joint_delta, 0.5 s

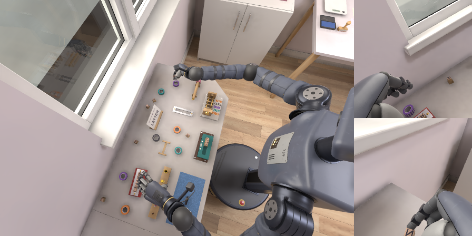R joints 56 33 -53 83 17 -81 112, 715 -261 864, 47 24 -85, 44 -90 -1, 3, tips 15 33 124, 16 58 125, 6 45 63, -10 41 56, -22 41 51. L joints 5 45 11 126 47 -67 22, 519 321 934, 36 -23 -91, -93 1 -37, 96, tips 15 12 123, 21 -106 124, 4 -106 125, -13 -107 122, -28 -104 102. Torso joints 623. Base. Camera 407 282 1720, 18 -32 -93, -90 -44 -2

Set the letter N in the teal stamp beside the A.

R450566485744562480462497t502512497i502489496m500500500r499502499l500499500 L499500500500499501500500 B500500500
